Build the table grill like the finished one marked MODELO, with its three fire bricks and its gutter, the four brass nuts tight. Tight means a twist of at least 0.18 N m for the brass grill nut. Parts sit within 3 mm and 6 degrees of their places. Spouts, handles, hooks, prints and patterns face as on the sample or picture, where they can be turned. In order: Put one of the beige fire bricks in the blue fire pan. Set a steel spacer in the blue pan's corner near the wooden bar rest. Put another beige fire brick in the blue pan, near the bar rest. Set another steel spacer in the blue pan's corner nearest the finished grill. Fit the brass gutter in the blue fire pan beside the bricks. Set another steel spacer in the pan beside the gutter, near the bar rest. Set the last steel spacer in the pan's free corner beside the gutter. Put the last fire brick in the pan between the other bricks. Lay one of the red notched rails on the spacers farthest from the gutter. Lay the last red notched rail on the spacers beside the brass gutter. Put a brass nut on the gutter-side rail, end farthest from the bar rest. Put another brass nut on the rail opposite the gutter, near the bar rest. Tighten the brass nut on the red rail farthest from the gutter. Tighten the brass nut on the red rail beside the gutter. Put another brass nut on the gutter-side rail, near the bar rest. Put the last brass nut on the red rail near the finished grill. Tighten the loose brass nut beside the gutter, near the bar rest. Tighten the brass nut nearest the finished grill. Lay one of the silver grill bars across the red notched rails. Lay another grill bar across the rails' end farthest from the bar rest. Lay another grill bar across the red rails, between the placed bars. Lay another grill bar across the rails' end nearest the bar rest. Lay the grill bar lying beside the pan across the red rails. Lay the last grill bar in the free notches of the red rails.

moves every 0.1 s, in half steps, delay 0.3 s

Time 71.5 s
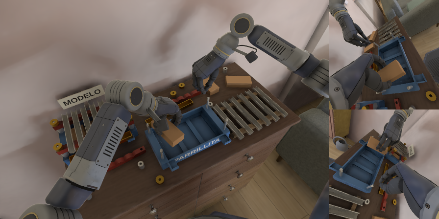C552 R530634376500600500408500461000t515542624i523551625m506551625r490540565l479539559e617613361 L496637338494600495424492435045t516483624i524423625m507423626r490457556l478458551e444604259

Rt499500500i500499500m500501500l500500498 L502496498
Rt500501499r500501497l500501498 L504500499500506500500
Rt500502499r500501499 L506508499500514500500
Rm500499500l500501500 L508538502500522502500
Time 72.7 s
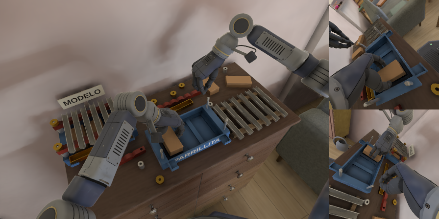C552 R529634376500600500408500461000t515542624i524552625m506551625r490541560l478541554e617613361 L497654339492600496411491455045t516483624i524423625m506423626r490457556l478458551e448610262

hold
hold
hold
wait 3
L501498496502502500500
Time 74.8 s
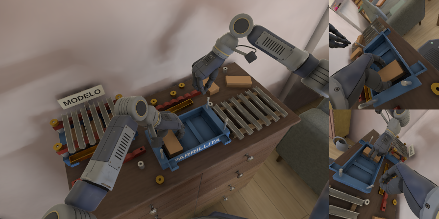C552 R529634376500600500408500461000t515542624i524552625m506551625r490541561l479541554e617613361 L497657339492600498410492456045t516483625i524423625m506423626r490457556l478458551e449612260

R528520522500504500500t500485501i500514501m500515501r500499505l501499503 Lt500502500i500497500m500497500
R526528522500504500500i500510500m500511500r500499503 L503498497t500503500i500496500m500496500
R522532521500504500500t500494500r500500502l500500502 Lt500505500i500496500m500496500r500501502l500501501
R519538516500504500500 L502498498i500498500m500498500r500503503l501503503
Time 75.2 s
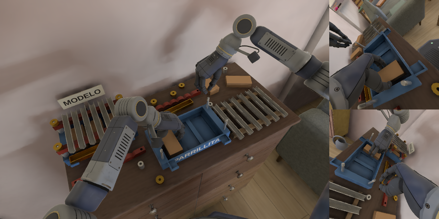C552 R534637380500600500407500463010t515535624i524560626m506560625r490541563l479539557e619614360 L497657339492600498410492456049t515485625i524422625m506422626r490457556l478458551e449612260

R514542511502504500500 L498492498r500502506l500501504
R511544506502506500500 L490464490500494498500r500501504l501502504
R508544502500506500500e507514487 L480434481500488498500t500504500r500500503l501501506e481474482
R502540500500504500500 L464420470501478496500r500500502e476470462
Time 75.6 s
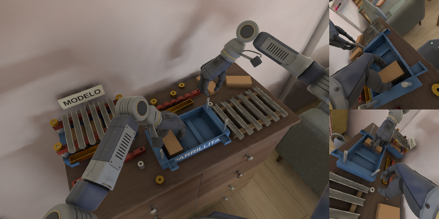C552 R538645384500600500406500466026t515527624i524567625m506568625r490540566l479539559e622618357 L498657339492600498410492457055t515487625i524418625m506418626r490459558l478460552e449612260

R500536498 L449418460501470494500t500499500r500500502e478476442
R501532496500504500500 L442418455504466493500r500500502e483480435
R500526498 L442422455503468495500r500500502e487480436
R500518498 L450432458503472495500r500500502e491480447
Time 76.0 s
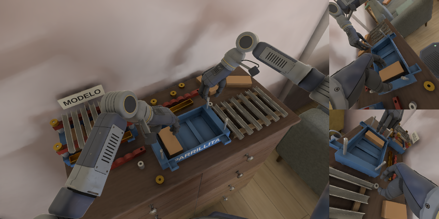C552 R539654386500600500405500470026t515526624i524567625m506568625r490540566l479539559e623621353 L491643335494600498416494445058t515491625i524418625m506418626r490460563l479461559e445608255

R500512498 L460442467501476496500r500500502
R502506498 L478466481500486498500
hold
hold
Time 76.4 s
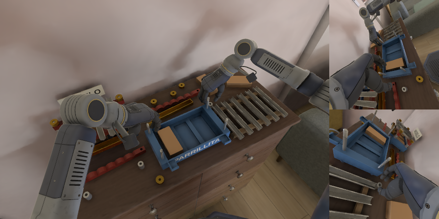C552 R539660385500600500404500471026t515526624i524567625m506568625r490540566l479539559e623624351 L479627326499600500431500427056t515489625i524418625m506418626r490460565l479461559e442604241

hold
hold
hold
R502510500
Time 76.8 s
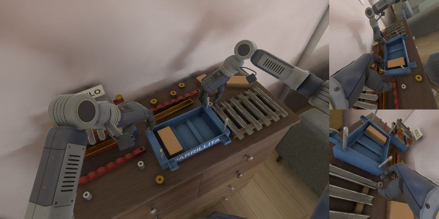C552 R540661385500600500404500471026t515526624i524567625m506568625r490540566l479539559e623624351 L477624324500600500434500425056t515489625i524418625m506418626r490460566l479461559e442603238

R502522502502502500500
R502524500
R502518498
hold
R500502498
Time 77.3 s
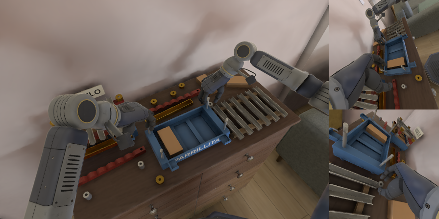C552 R540663386500600500404500472026t515526624i524567625m506568625r490540566l479539559e623625350 L478624324500600500434500425056t515489625i524418625m506418626r490460566l479461559e442602238

hold
hold
R502500498t500505500i500496500m500496500
R502502498i500495500
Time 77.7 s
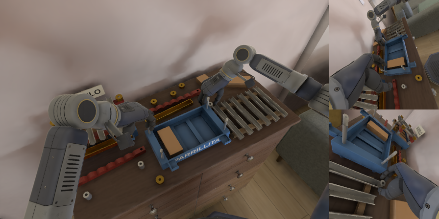C552 R540666386500600500404500472026t515526624i524567625m506568625r490540566l479539559e623626349 L478624324500600500434500425056t515489625i524418625m506418626r490460566l479461559e442602238

Rt500505500i500495500m500496500
Rt500504500i500495500m500496500
Rt500504500i500495500m500496500
Rt500499500i500499500m500496500
Rm500495500
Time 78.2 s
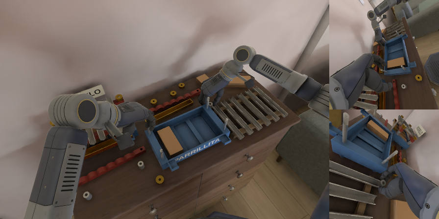C552 R540666386500600500404500472018t515531624i524563625m506564625r490540566l479539559e623627349 L478624324500600500434500425056t515489625i524418625m506418626r490460566l479461559e442602238

Rt500503499i499497499m501500500
Rt500511498i499494499m500499499r500500499l500501499
R500494498t501515496i499493498m500498498r500500497l500500497
R500466498500498500500i499493498m499496498l501500497
